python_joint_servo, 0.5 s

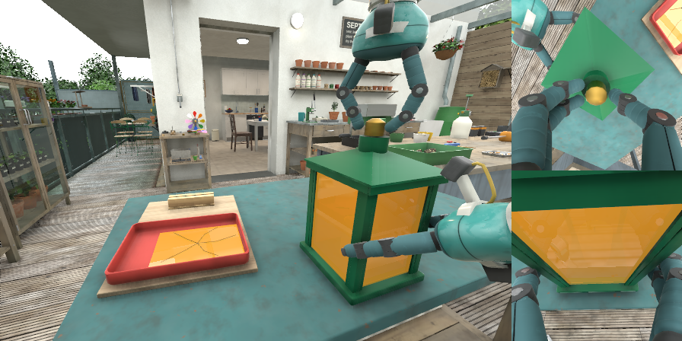R joints 48 36 -44 104 -138 48 -77, 540 2 87, 54 61 -58, 75 -66 1, 126, tips 0 -78 144, 12 77 145, -12 71 146. L joints 103 28 -64 52 -91 101 129, 579 50 258, 1 0 -100, 14 99 0, 30, tips 0 24 145, 12 -23 147, -12 -23 146. Torso joints 477. Base. Head 29 16. Camera 190 45 278, 84 46 -28, 48 -88 0
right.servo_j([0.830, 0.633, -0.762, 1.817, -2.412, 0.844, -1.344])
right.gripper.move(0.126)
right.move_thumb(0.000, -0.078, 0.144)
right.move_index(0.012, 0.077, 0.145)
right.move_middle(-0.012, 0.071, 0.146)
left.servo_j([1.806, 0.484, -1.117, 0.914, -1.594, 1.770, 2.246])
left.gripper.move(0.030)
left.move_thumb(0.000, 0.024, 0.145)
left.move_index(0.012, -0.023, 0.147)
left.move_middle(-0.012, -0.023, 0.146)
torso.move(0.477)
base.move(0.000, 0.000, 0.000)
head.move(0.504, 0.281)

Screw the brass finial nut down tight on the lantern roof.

right.servo_j([0.830, 0.633, -0.762, 1.816, -2.410, 0.844, -1.344])
right.gripper.move(0.119)
right.move_thumb(0.000, -0.066, 0.148)
right.move_index(0.012, 0.072, 0.147)
right.move_middle(-0.012, 0.057, 0.150)
left.servo_j([1.807, 0.485, -1.119, 0.918, -1.592, 1.772, 2.869])
left.move_middle(-0.012, -0.023, 0.147)
